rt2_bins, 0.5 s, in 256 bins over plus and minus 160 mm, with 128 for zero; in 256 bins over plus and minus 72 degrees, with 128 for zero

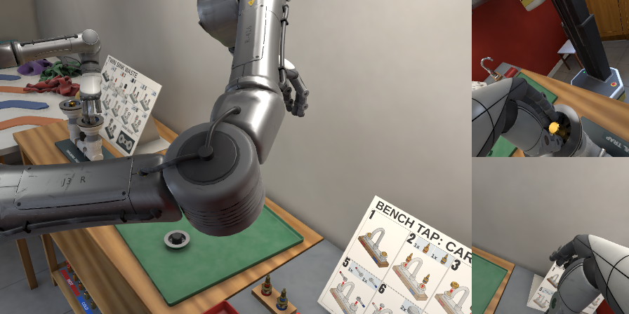R 667 -140 489, 0 0 -100, 100 0 0, 104, tips 9 -10 133, 25 112 135, 7 113 135, -11 113 131. L 440 590 190, 1 -1 -100, 24 97 -1, 22, tips 15 -31 135, 25 -70 135, 7 -69 135, -11 -43 71. Base. Camera 239 -785 843, 42 75 -51, 88 -46 5

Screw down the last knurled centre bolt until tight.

0 128 128 128 128 128 128 0 128 128 128 128 128 128 128 128 128 128 128 128 143 109 153 129 129 128 159 128 134 128 128 122 128 128 123 128 128 128 128 128 128 128
